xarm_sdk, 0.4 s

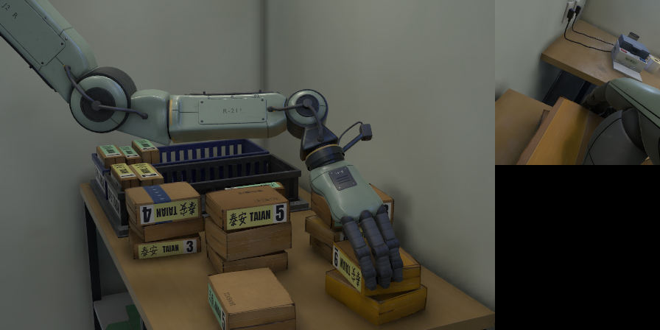R 635 -435 75, 20 -7 -98, -23 -97 3, 115, tips 20 -17 145, 27 131 145, 5 130 147, -16 131 143. Base. Camera -23 -1221 521, 46 84 -27, 88 -48 -1
arm.set_servo_cartesian([634.9, -435.5, 74.6, 178.4, -12.0, -12.9])
arm.set_gripper_position(850)
arm.move_thumb(19.7, -16.7, 144.6)
arm.move_index(27.2, 131.4, 144.7)
arm.move_middle(5.4, 130.2, 147.4)
arm.move_ring(-16.5, 130.7, 143.1)
base.move(0.0, 0.0, 0.0)

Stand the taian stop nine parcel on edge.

arm.set_servo_cartesian([634.8, -435.4, 89.8, 178.5, -12.0, -13.0])
arm.set_gripper_position(837)
arm.move_thumb(19.2, -3.8, 147.7)
arm.move_index(27.1, 124.9, 146.9)
arm.move_middle(5.4, 123.3, 148.4)
arm.move_ring(-16.5, 127.6, 144.1)
base.move(-0.1, 0.0, 0.0)
